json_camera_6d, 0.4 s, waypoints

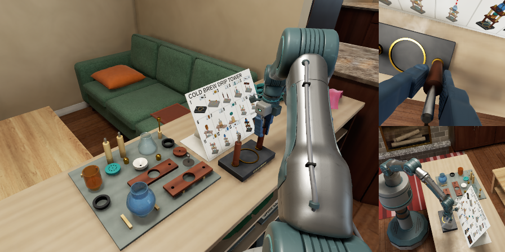R 311 22 1030, -1 83 56, 78 -34 52, 24. Base. Camera 713, 0 -83 -56
{"arm": {"position": [0.311, 0.022, 1.030], "rotation": [-0.620, -0.443, 0.648, 0.785, -0.344, 0.516], "gripper": 0.024}, "base": [0.000, 0.000, 0.000]}

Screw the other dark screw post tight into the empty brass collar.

{"arm": {"position": [0.312, 0.025, 1.026], "rotation": [-0.052, -0.561, 0.826, 0.999, -0.025, 0.046], "gripper": 0.018}, "base": [0.000, 0.000, 0.000]}
